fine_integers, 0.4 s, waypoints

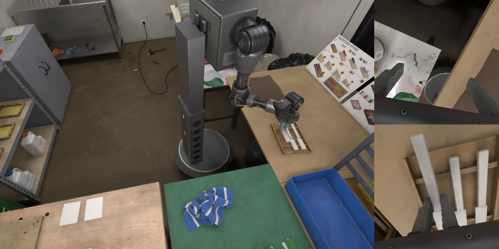R 310 -418 896, -4 -13 -99, 96 -30 0, 15. L 549 231 942, 0 0 -100, 0 -100 0, 110. Base. Camera -466 -911 1864, 21 60 -77, 93 -37 -4
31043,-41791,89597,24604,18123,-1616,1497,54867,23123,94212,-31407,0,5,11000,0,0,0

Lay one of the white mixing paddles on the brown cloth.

37548,-27957,89751,24294,18596,-1576,44,54869,23170,94199,-31416,0,4,11000,15,0,1
